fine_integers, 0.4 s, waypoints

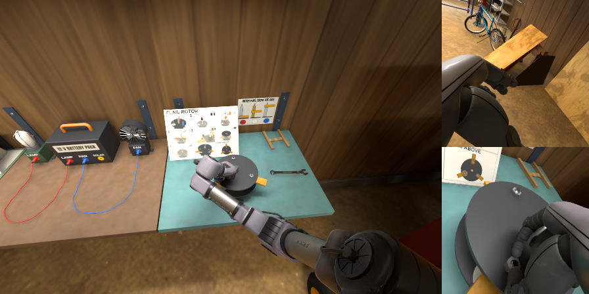R 465 -515 125, 0 1 -100, -18 -98 -1, 5, tips 14 31 107, 22 58 109, 5 44 65, -12 42 58, -28 39 53. L 538 460 522, 71 41 -57, 50 -87 0, 96, tips 15 12 123, 26 -105 124, 5 -106 125, -16 -106 122, -40 -102 103. Base. Head -58 45. Camera 203 -69 853, 37 -60 -71, -85 -53 0
46529,-51537,12524,-31185,2758,-52,477,1443,3131,10728,2188,5797,10899,500,4419,6541,-1165,4210,5831,-2751,3920,5278,53792,45959,52155,-25014,-6705,-13060,9600,1502,1200,12308,2592,-10545,12443,500,-10621,12529,-1612,-10635,12168,-3973,-10203,10318,0,0,0,-10158,7842

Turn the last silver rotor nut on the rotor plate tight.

46529,-51537,12324,-31370,1459,84,776,1438,2885,10737,2191,5981,10895,500,4429,6701,-1152,4164,5892,-2751,3922,5400,53781,45963,52211,-25031,-6704,-13059,9600,1500,1195,12310,2592,-10540,12445,500,-10616,12531,-1612,-10634,12168,-3972,-10201,10319,2,-2,-5,-10151,7843
